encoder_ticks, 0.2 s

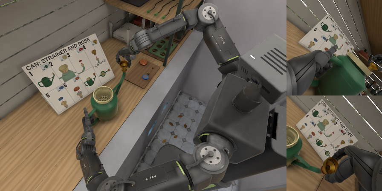R joints 125 24 -125 94 86 -53 69, 597 -82 232, -1 1 -100, 100 4 -1, 46, tips 12 10 105, 19 68 105, 5 68 105, -8 35 50, -18 34 45. L joints 71 52 -109 74 43 46 124, 583 181 99, -4 -100 1, -100 4 -1, 0, tips 57 -79 67, 19 -36 49, 4 -35 44, -10 -35 44, -24 -39 54. Torso joints 787. Base. Camera 220 442 834, 24 -54 -81, -85 -51 9
3467,2324,627,3114,3030,1445,2833,46,12,10,105,19,68,105,5,68,105,-8,35,50,-18,34,45,2854,2635,809,2886,2536,2574,3461,0,57,-79,67,19,-36,49,4,-35,44,-10,-35,44,-24,-39,54,787,0,0,2048

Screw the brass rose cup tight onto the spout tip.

3472,2196,603,3033,3064,1242,3174,30,15,22,103,20,64,105,5,64,105,-8,35,49,-18,34,46,2861,2636,803,2890,2531,2565,3472,0,54,-81,67,19,-38,47,4,-38,44,-10,-36,42,-24,-40,52,786,0,0,2048
